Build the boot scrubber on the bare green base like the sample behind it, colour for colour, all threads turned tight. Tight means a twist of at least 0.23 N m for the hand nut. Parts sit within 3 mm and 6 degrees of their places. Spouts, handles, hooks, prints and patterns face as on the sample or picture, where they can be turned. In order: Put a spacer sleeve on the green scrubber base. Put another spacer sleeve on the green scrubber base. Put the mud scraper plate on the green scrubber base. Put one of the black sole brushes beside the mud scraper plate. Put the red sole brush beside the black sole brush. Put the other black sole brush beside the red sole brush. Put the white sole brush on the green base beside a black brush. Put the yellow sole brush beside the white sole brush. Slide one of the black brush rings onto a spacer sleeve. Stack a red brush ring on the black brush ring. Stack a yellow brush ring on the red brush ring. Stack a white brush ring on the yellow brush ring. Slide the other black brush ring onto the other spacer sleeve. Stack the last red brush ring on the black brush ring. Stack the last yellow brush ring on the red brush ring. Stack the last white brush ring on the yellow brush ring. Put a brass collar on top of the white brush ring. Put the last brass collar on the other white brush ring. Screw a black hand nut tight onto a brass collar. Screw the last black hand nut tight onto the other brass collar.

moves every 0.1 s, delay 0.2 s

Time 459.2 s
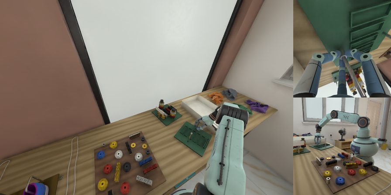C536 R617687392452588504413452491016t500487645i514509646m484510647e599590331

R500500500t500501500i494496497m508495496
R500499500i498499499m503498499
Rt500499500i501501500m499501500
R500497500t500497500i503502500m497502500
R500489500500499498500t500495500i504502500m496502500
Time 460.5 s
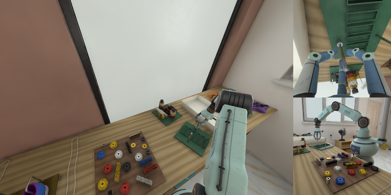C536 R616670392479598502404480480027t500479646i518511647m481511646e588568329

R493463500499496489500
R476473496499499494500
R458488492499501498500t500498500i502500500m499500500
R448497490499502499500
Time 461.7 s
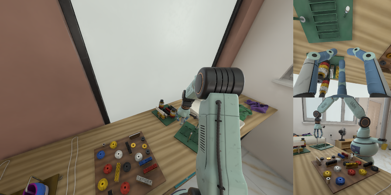C536 R567657383501600500402501480030t500477647i520511647m480511646e554539319

R448506490500503501500
R448506490
R446506490500502500500
R447506490500503500500
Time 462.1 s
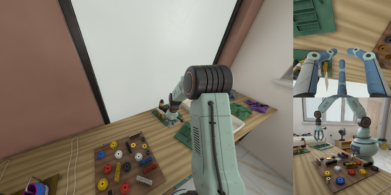C536 R544660379500600500401500485030t500477647i520511647m480511646e543537317

R448506490500503501500
R448507490499503501500
R447507489499503501500
R447506490500502501500
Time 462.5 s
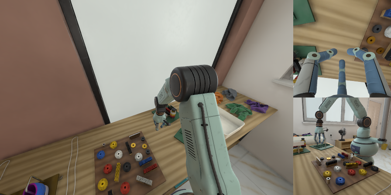C536 R521662375500600500401501489030t500477647i520511647m480511646e533537316

R447506490500502500500
R447506490500503500500
R447506490500503501500
R446506490500502501500
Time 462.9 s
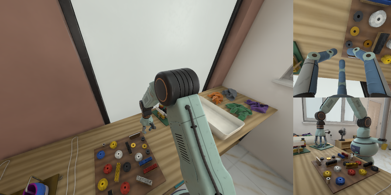C536 R497665370501600500400501493030t500477647i520511647m480511646e521540315

R447507489500502501500
R447507490500503500500
R447507490500503500500
R448506490500503501500
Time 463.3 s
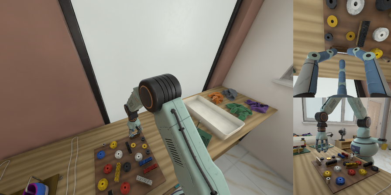C536 R474668366500600500400500497030t500477647i520511647m480511646e510544315

R447506490
R448506490500502501500
R447507490501503501500
R448507490501503500500
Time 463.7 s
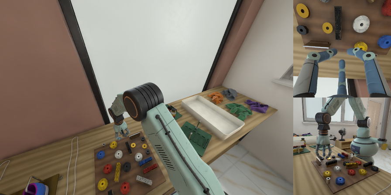C536 R450671361500600499400500500030t500477647i520511647m480511646e497552313

R447507490500503500500
R450508490500502501500
R454510491500502501500
R469512494
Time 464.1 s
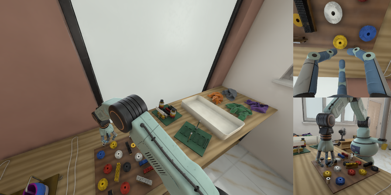C536 R428674357501600500400501505030t500477647i520511647m480511646e485563311

R484512497
R494507499
R499503500
hold
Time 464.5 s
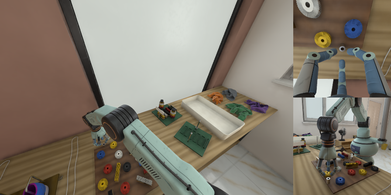C536 R416678354501600500400501506030t500477647i520511647m480511646e477573310

hold
hold
R501510499
R502520498t500501500i499500500m501500500
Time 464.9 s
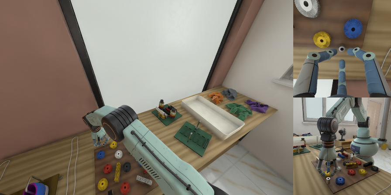C536 R416679354500600500400500506030t500477647i520511647m480511646e477574310

R502523499t500504499i495497498m505498498
R500519500t500504500i496498500m504498500
R500512500t500504500i496498500
R500505499t500504501m502498501
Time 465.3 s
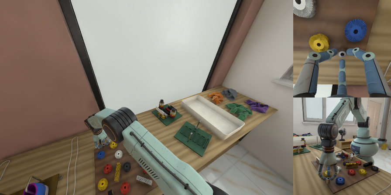C536 R416686354500600500400500506026t500479646i518510646m482511646e476577311

Rt500504500i496498500m503498500
R500500500t500505500i496498500m504498500
Rt500505500i496498500m504498500
Rt500502499i498499499m503499499
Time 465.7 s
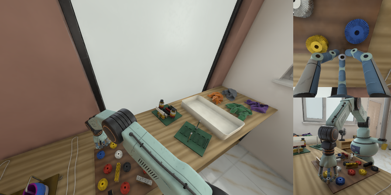C536 R416689354500600500400500506018t500483647i515509646m485509647e475579311

Rt500505497i494496496m507496496
Rt500506496i492495495m509494495
R500498500
R503489500m507495496
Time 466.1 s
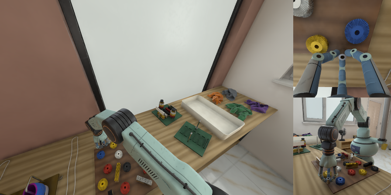C536 R416689354500600500400500506016t500485647i514508646m486509647e475579311

R510480501
R525475501
R540475502
R550478503
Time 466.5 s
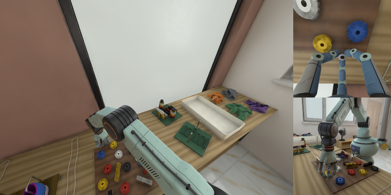C536 R420683354500600500400500506015t500485646i514508646m486508646e477575311

R554482503
R555485502
R555487502
R555487503
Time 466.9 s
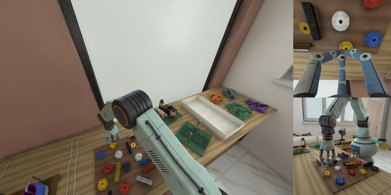C536 R441674355499600500400499506015t500485646i514508646m486508646e489557311

R556487503
R555487503
R554487503
R554487503
